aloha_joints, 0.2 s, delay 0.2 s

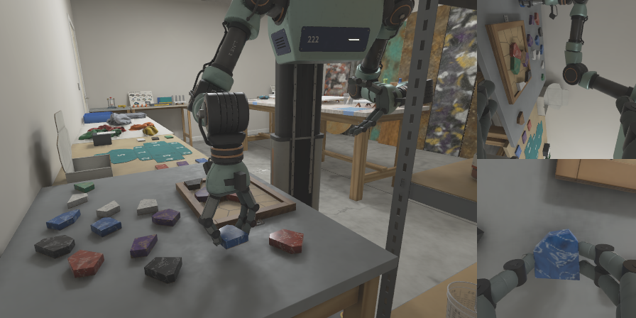R joints 4 29 90 29 -95 -114, 438 -409 45, 0 0 -100, -41 91 0, 43, tips 0 -31 145, 12 29 146, -12 30 146. L joints -41 11 134 89 -83 92, 203 29 252, 0 -99 -15, -4 -15 99, 126, tips 0 75 145, 12 -74 147, -12 -74 147. Torso joints 859. Base. Camera 908 -503 328, -94 23 -27, 25 97 -3
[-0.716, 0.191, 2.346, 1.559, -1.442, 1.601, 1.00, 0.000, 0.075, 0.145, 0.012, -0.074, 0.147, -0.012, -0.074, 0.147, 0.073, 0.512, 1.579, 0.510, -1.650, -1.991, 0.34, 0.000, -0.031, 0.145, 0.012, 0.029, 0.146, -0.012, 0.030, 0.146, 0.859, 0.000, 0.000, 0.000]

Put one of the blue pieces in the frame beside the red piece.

[-0.716, 0.192, 2.346, 1.559, -1.441, 1.601, 1.00, 0.000, 0.075, 0.145, 0.012, -0.074, 0.147, -0.012, -0.074, 0.147, -0.186, 0.556, 1.943, 0.553, -1.702, -1.744, 0.23, 0.000, -0.020, 0.143, 0.012, 0.022, 0.145, -0.012, 0.022, 0.145, 0.859, 0.000, 0.000, 0.000]
